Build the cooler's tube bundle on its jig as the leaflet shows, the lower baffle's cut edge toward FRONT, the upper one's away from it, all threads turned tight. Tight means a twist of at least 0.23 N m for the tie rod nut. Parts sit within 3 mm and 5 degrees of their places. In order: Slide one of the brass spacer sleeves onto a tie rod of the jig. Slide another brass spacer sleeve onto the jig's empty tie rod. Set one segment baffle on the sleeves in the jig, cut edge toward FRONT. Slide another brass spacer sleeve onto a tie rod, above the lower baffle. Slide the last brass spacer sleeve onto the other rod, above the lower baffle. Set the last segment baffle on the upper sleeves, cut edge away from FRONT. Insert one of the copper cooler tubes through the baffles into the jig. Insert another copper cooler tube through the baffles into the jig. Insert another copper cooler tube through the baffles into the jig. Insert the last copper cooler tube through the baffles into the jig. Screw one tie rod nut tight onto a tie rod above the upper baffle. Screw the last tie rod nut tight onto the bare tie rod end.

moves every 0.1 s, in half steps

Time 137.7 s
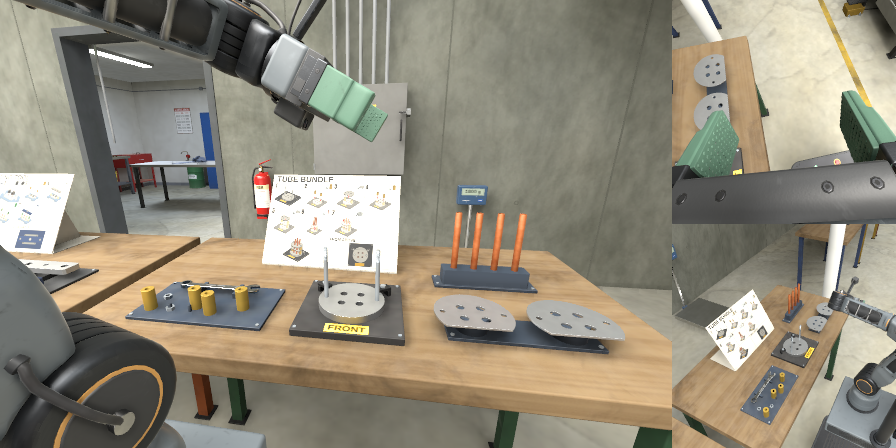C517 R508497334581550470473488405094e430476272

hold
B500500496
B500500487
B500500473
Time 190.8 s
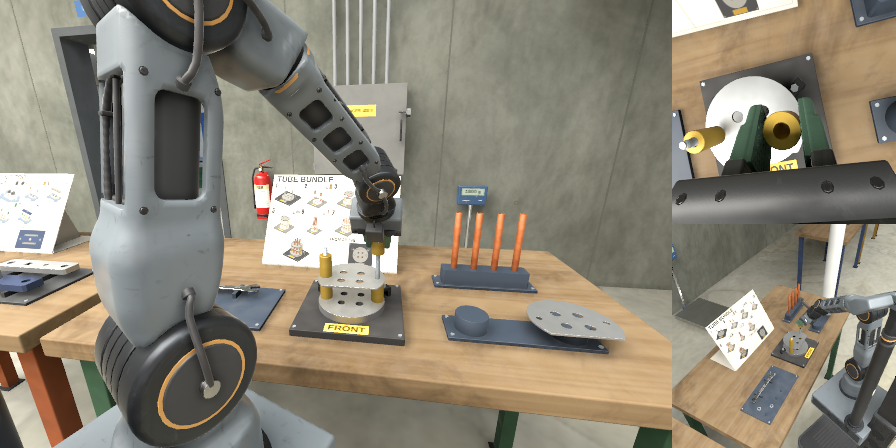C517 R520556400516578561597499476028e464472315

R500534500
R498546499
R500554500
R500548500
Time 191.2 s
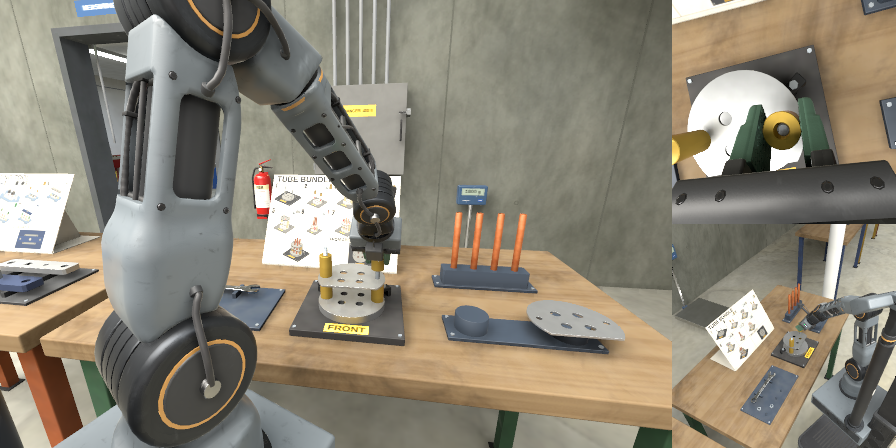C517 R520566400516578560597499476028e468473319

R500534500
R498520499
R498514499
R500506500
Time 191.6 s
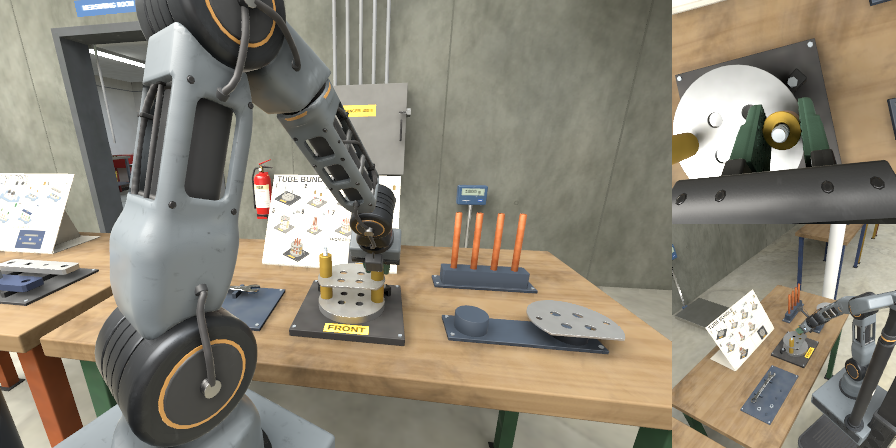C517 R520570400516578560597499476028e470474322

hold
hold
R500502500500500500516
hold
hold
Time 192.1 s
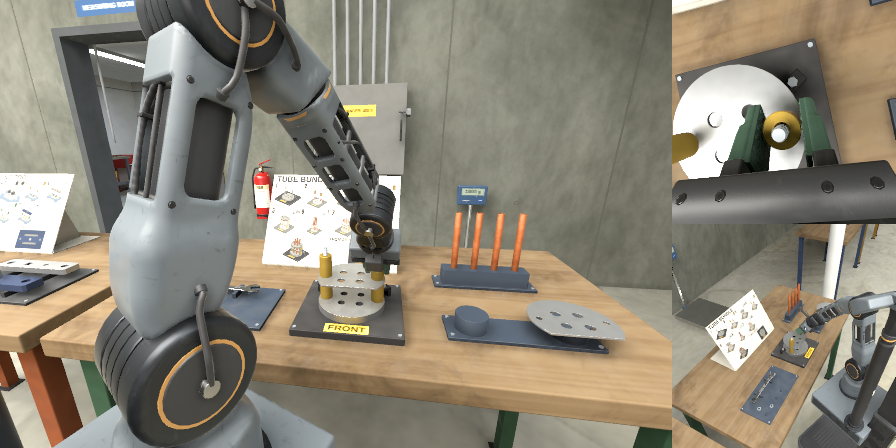C517 R520570400516578560597499476034e470474322

R500502500
hold
hold
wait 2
R499484491
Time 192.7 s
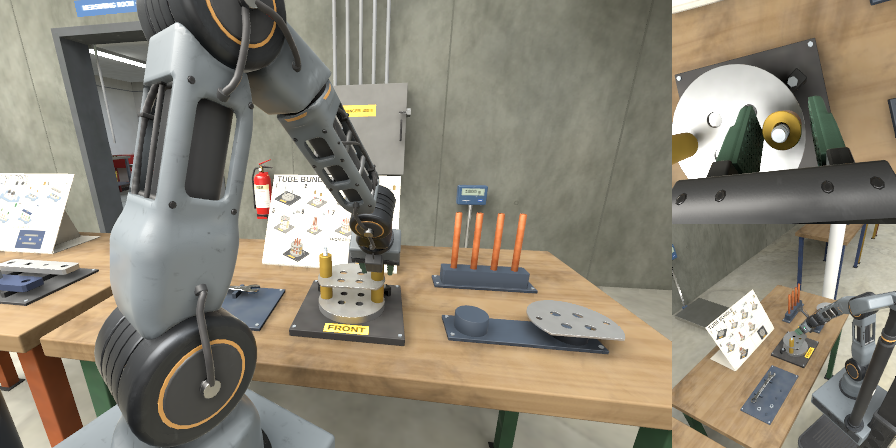C517 R520570399516578560597499476044e470474323

R497468482
R498448472
R509438465500500500485
R540444460
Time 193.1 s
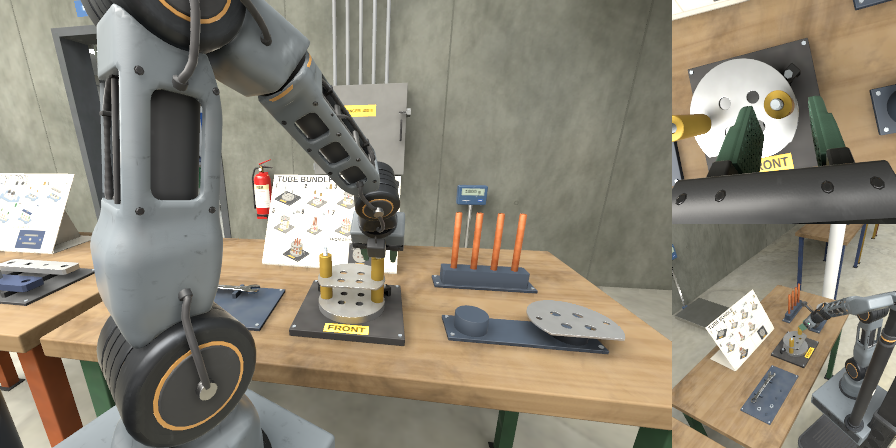C517 R521559393516578561597498476044e464472315

R573460462
R596480470500498500500
R605494473503498499500
R608504476503498499500
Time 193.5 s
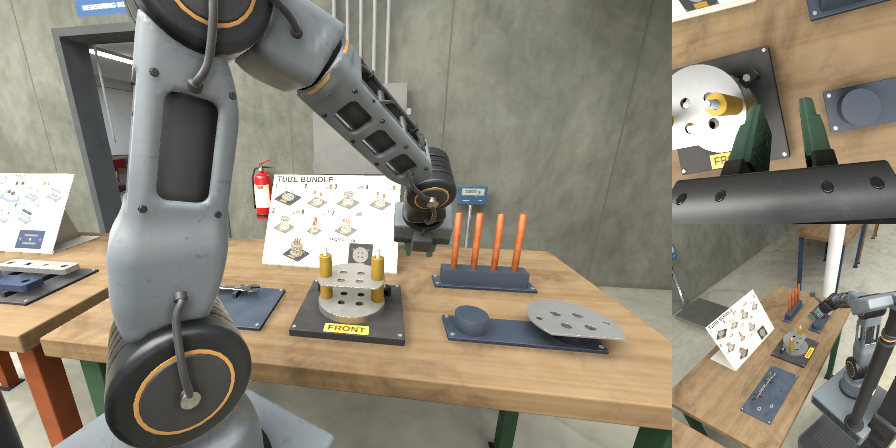C517 R541555386515577562597499477029e470473316

R610510478503498499500
R609514482503498499500
R606516483503498499500
R606518483
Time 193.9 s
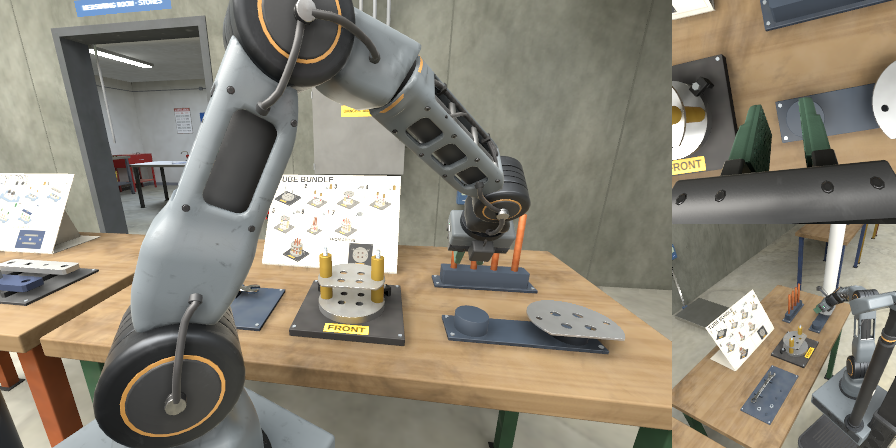C517 R564558382514576563598499479029e486478321

R608522484503498499500
R605524485
R605526487
R606528490502498501500
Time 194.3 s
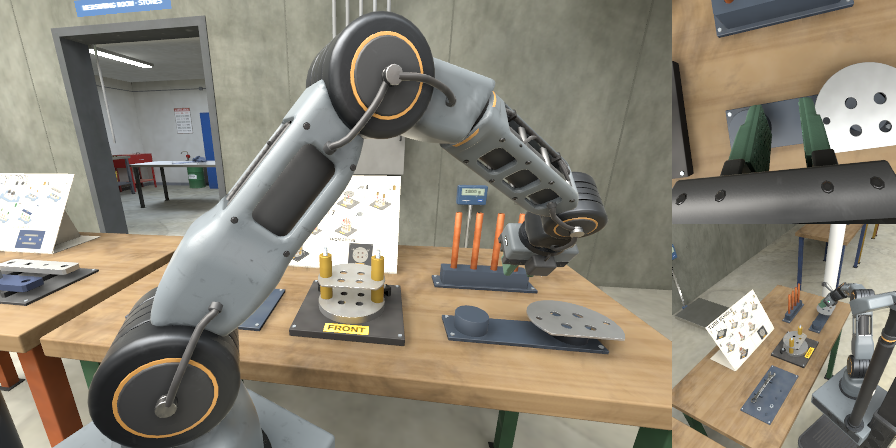C517 R587563378513575564598499480029e504489323

R606530490
R600532490503498499500
R590532493
R568530497
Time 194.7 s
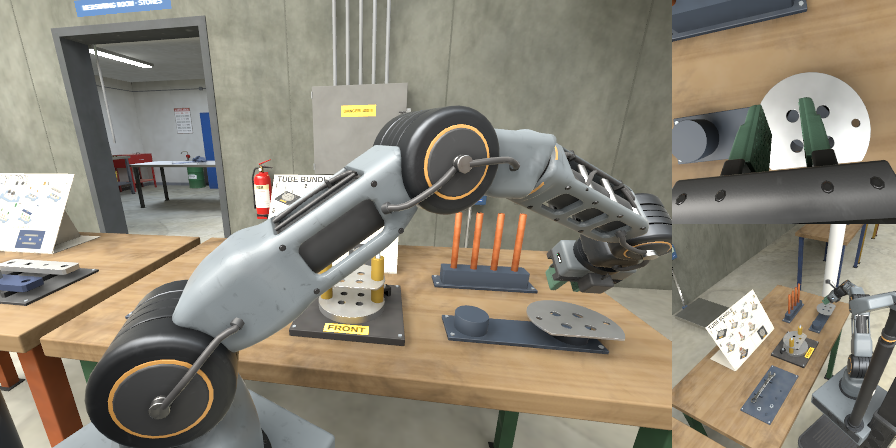C517 R607570376512575565598500482029e520506324

R542522501
R520510502
R506504502
hold
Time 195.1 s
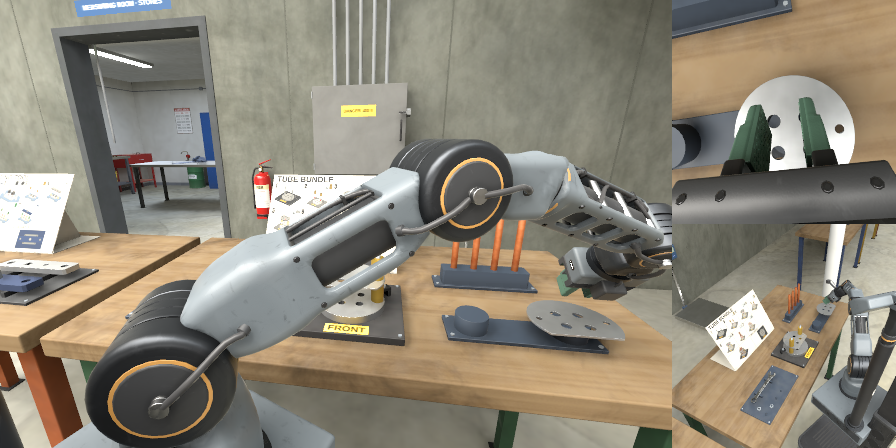C517 R611573376513575565598499482029e525513325

hold
hold
hold
R501512504
R501526509
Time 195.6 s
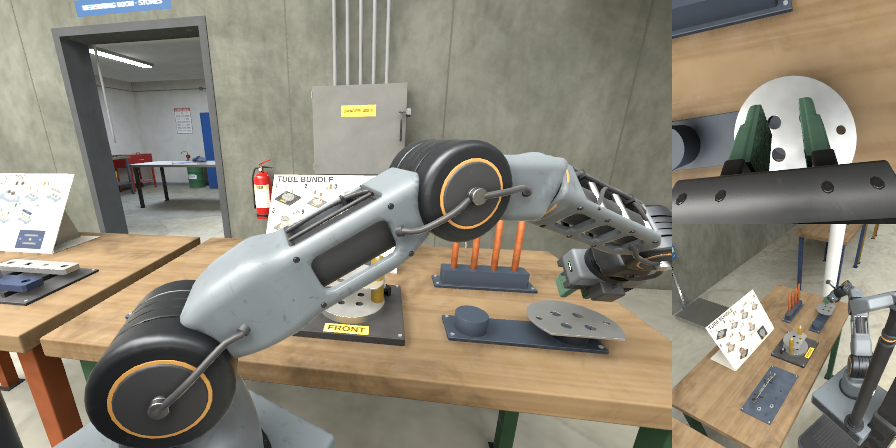C517 R611574377513574565598499482029e525513325

R501538515
R503540518501498498500
R501534511
R501526503
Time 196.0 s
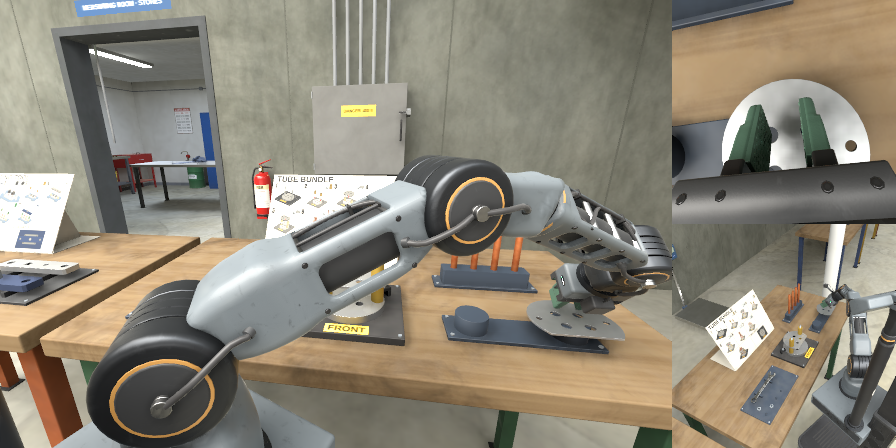C517 R611582379513574566598499483029e526517326

R500522500
R500520500
R500512500
hold
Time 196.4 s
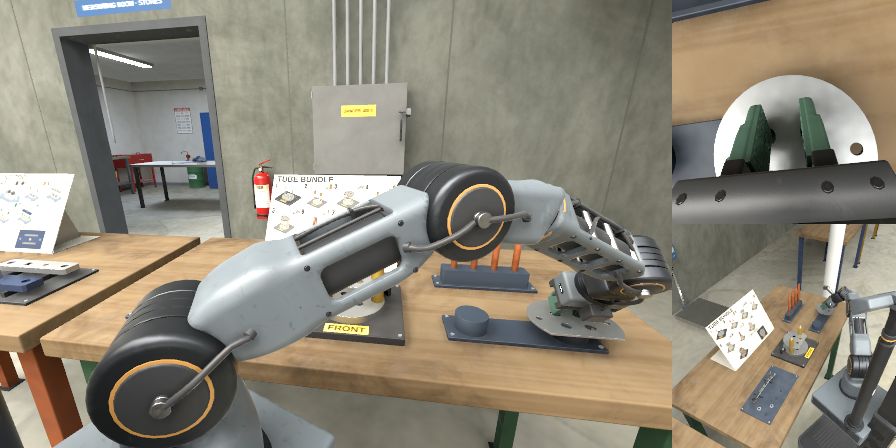C517 R611585379513574566598498483029e527519327

hold
R500502500500500500471
hold
hold
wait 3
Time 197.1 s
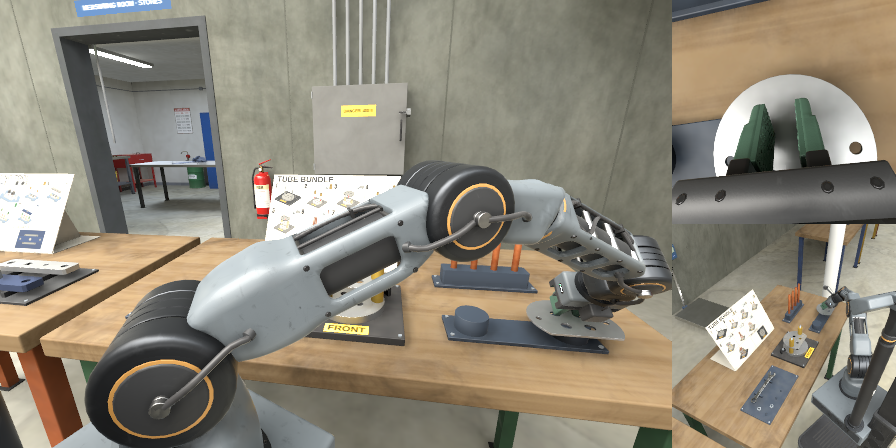C517 R611585379513574566598498483022e527519327

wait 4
R500484500
R494466500500498500500
R471438499500486500500
R446424498498470499500
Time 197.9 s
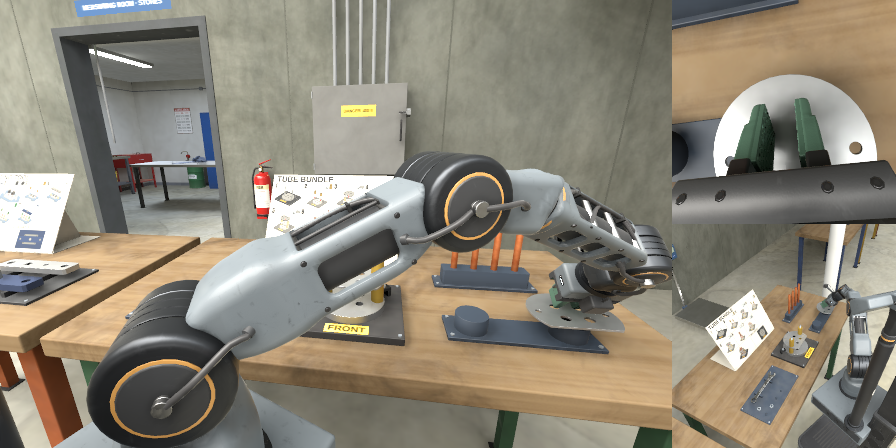C517 R608579379510574566599499486022e525515326

R434432496498456499500
R430450497499446502500
R430464497499440502500
R432468497500440500500
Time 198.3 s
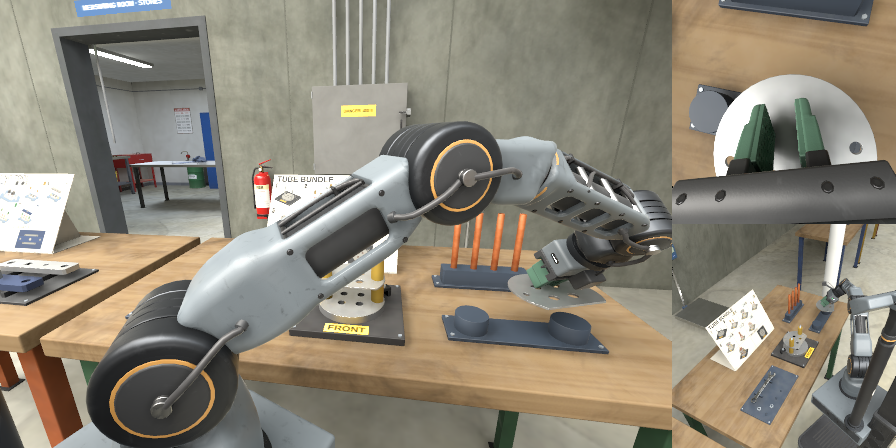C517 R594568379486575565597499523022e522509326

R430470495500440500500
R430470495501440503500
R432474497499440502500
R432476497500438500500
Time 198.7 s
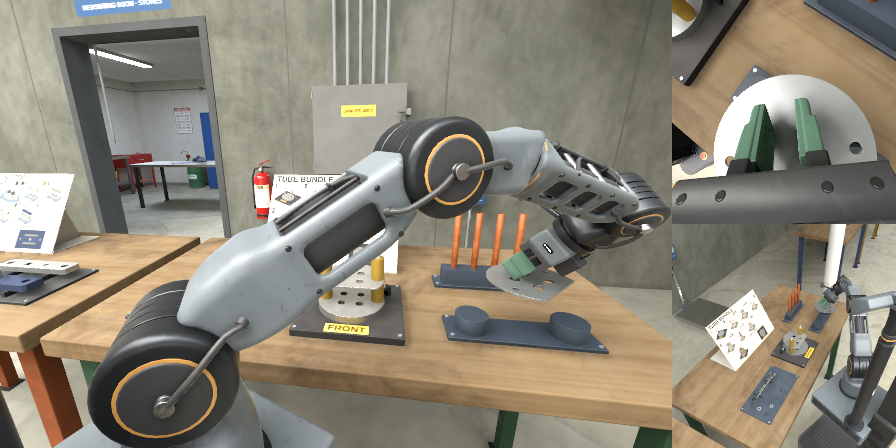C517 R580563378460575553579500561022e521508328

R431476499500438500500
R432476497500440500500
R433476500499440502500
R433478500499440502500
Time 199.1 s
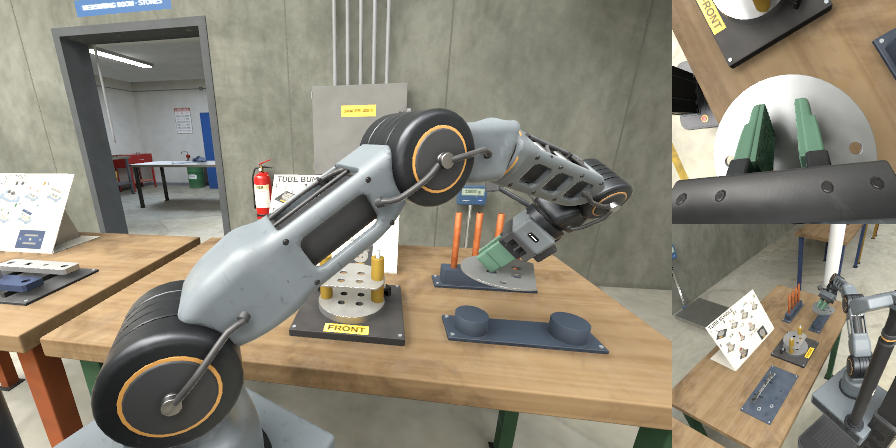C517 R566559378441575531546500589022e517506332

R434480502500440500500
R434480502502440501500
R436480503500440500500
R436482505500438500500
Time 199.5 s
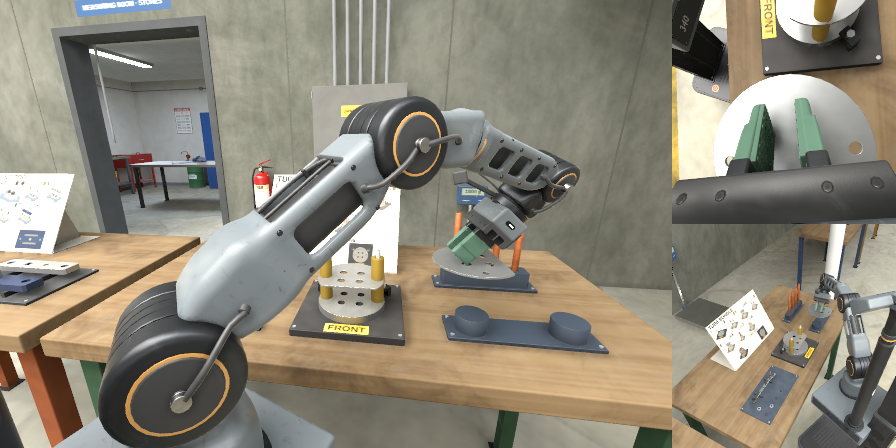C517 R552555379433574503504500600022e512502338

R437482507500440500500
R439484508499440502500
R440484510499440502500
R441486513500440500500
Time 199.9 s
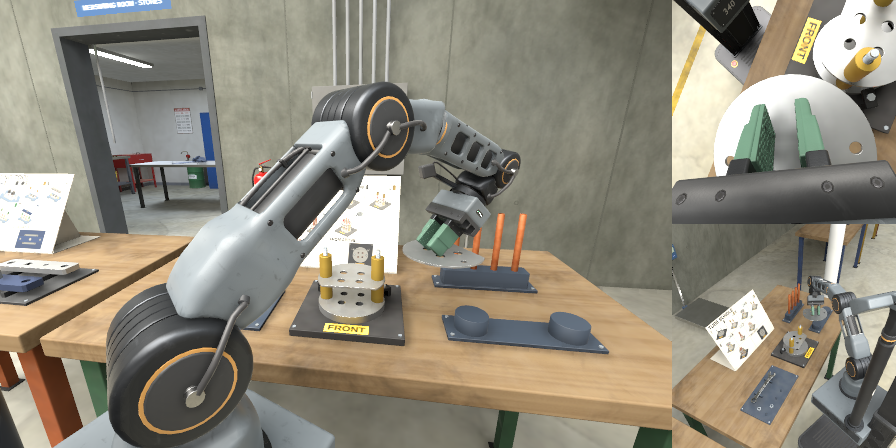C517 R539552381438574474461500592022e504497344

R443486513500440500500
R443490515500442500500
R444490518502442501500
R446492518502442501500
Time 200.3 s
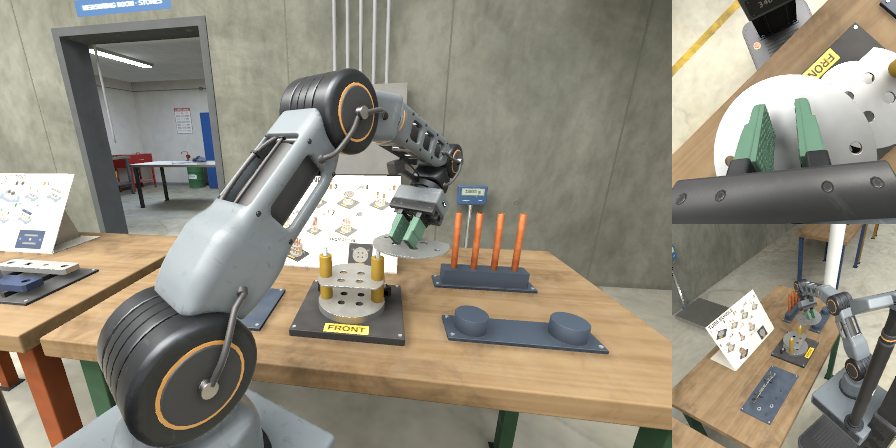C517 R527551384455574450426500567022e493493348

R445494520500442500500
R442498524500442500500
R433502527500446500500
R426508529501454498500
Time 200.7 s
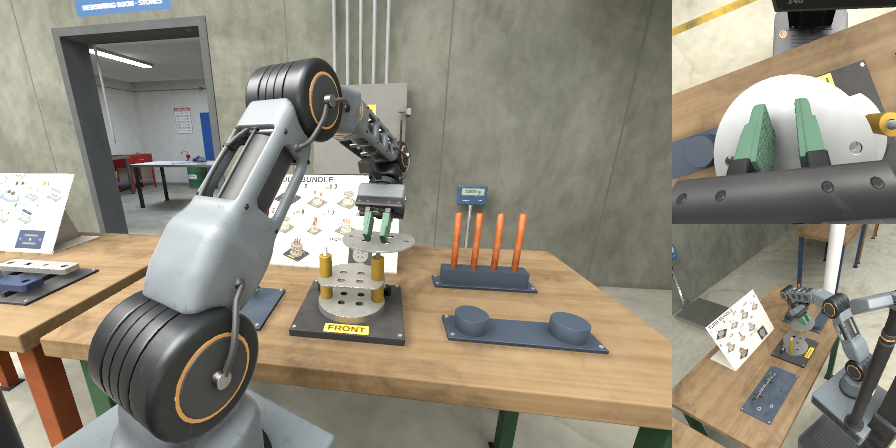C517 R514551389480574436405500530022e482489351

R436512524500472500500
R455512515502486501500
R479506506
R493500502
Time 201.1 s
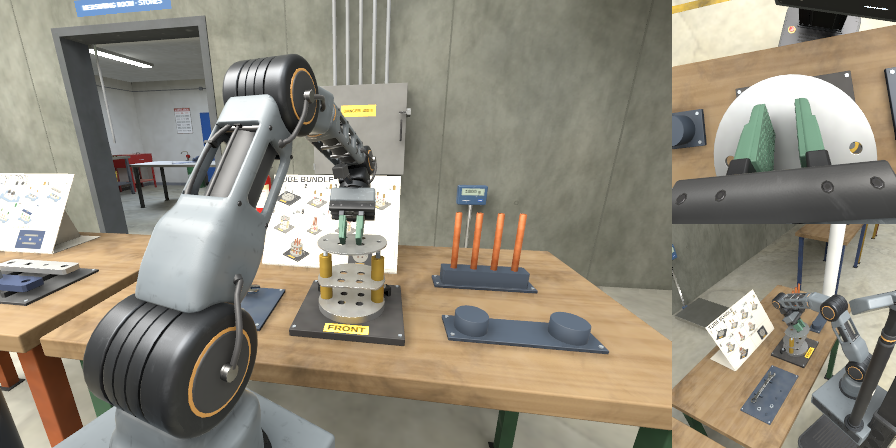C517 R504553393489574434401500516022e477488352

hold
R500498500
hold
R500504500
R500510500497500501500
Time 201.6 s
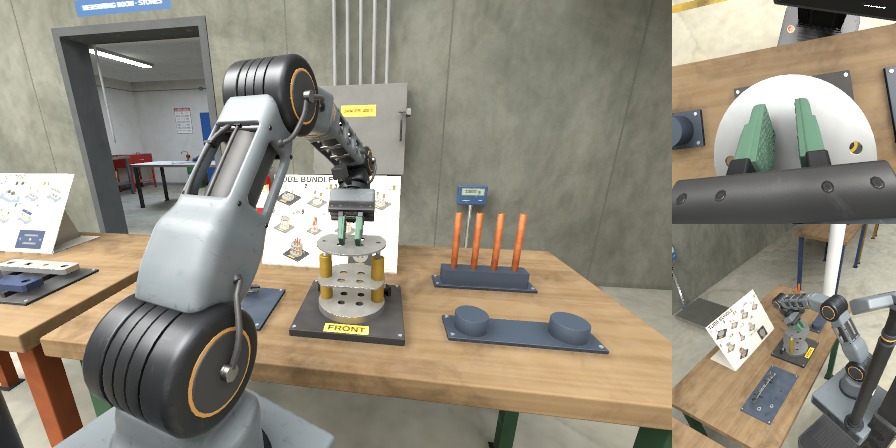C517 R504554393489574434401500516022e477488352

R500514500
R499514502
R500512500
R500512500
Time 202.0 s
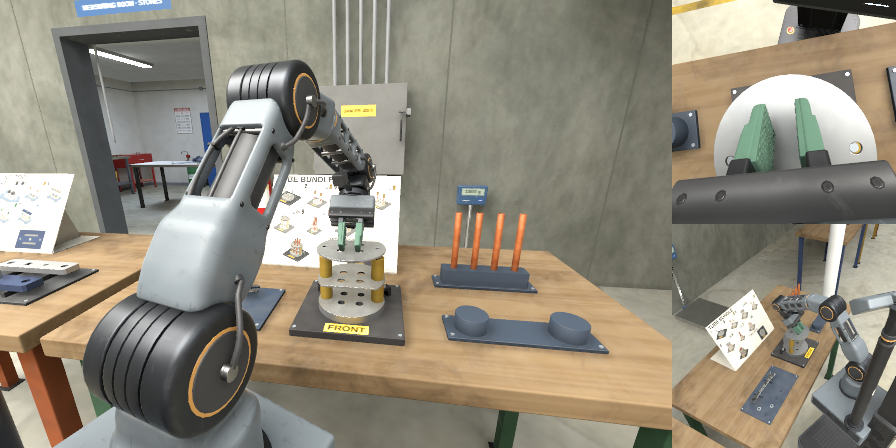C517 R504557393489574433401499516022e477489354

R500514500
R500516500
R500514500
R500510500
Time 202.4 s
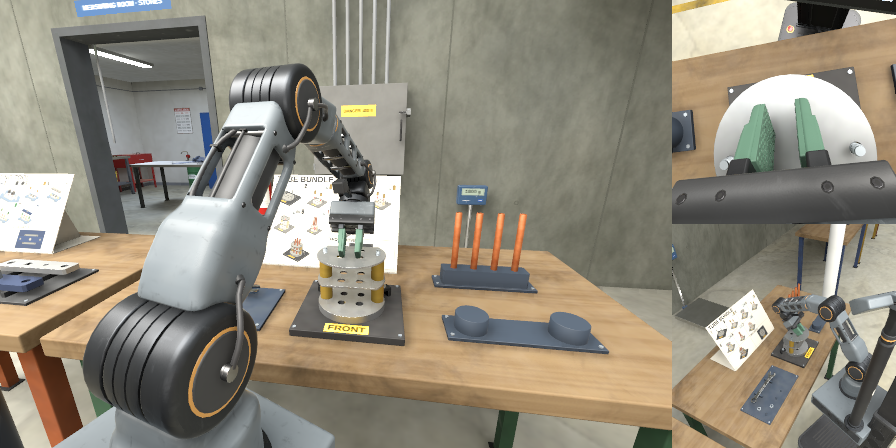C517 R504561393489574433401499516022e478490354

hold
hold
R500502500500500500510
R500502500500500500507
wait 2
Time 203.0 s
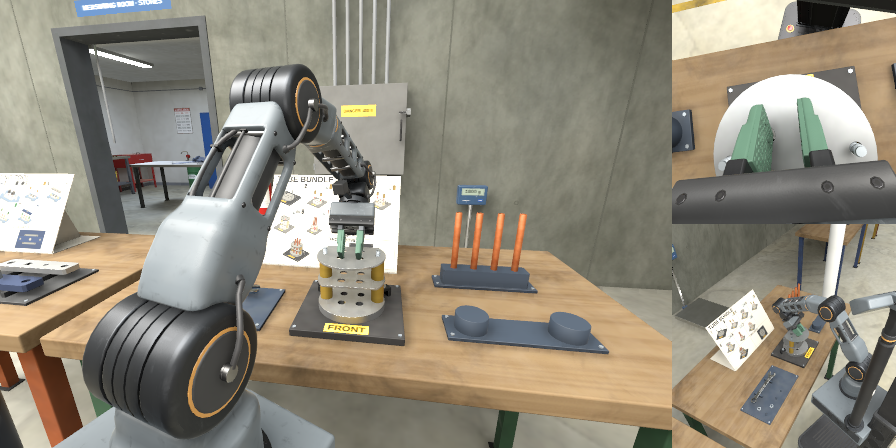C517 R504561393489574433401499516029e478490355

hold
hold
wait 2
R502482501505500497500
R503462503513504494503
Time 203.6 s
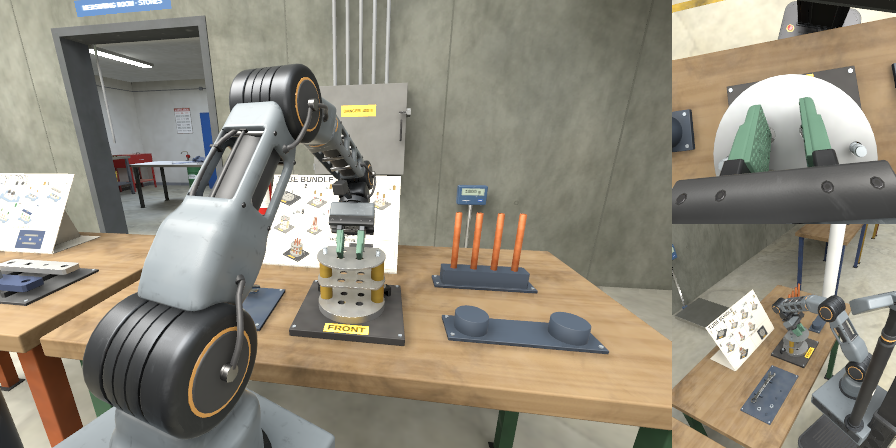C517 R504560393489575434401500516029e477490354

R514448509524520484500
R527444515533536475500
R536454520534550471500
R538468520534558471500
